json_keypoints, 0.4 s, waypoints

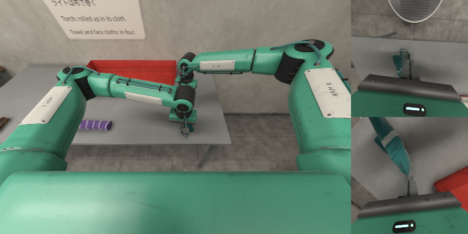R 622 -56 122, -5 0 -100, 39 92 -2, 3. L 421 -32 123, 5 0 -100, 13 99 0, 2. Base. Head 0 55. Camera 129 0 626, 57 0 -82, 0 -100 0
{"right": {"points": [627.8, -56.3, 241.5, 617.7, -66.8, 121.8, 626.7, -45.6, 121.4]}, "left": {"points": [414.6, -31.6, 242.8, 422.0, -20.6, 123.0, 419.2, -42.9, 122.9]}, "base": [0.0, 0.0, 0.000], "head": [0.000, 0.960]}

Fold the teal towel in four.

{"right": {"points": [636.2, -67.8, 298.8, 627.1, -78.7, 179.0, 635.7, -56.8, 178.7]}, "left": {"points": [421.2, -49.0, 299.5, 430.1, -36.9, 179.9, 427.7, -59.9, 179.6]}, "base": [0.0, -0.1, 0.000]}
